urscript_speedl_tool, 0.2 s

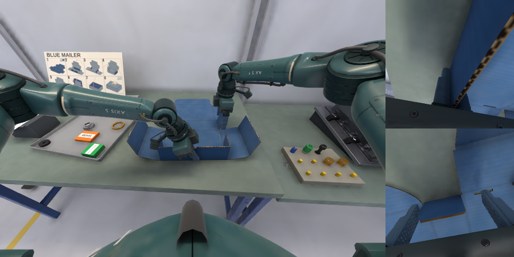R 131 357 471, 1 100 -1, 1 -1 -100, 95. L 11 382 284, 40 92 1, -2 0 100, 3. Base. Head 0 41. Camera 406, 0 66 75, 100 0 0

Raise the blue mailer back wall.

speedl(in_tool([-0.002, 0.055, -0.052, -0.06, 0.00, 0.00]), a=5) # right
rq_move(36) # right
speedl(in_tool([0.000, 0.000, 0.000, 0.00, 0.00, 0.00]), a=5) # left
rq_move(255) # left
set_base([0.000, 0.000, 0.00])
set_head([0.00, 0.00])
